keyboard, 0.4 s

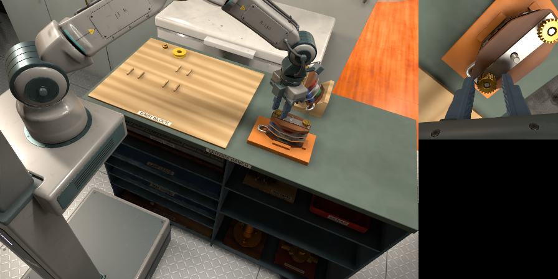R 272 652 693, 0 100 0, 45 0 -89, 33. Base. Camera 1585, 6 76 65, 100 -7 0

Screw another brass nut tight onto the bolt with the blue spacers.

-
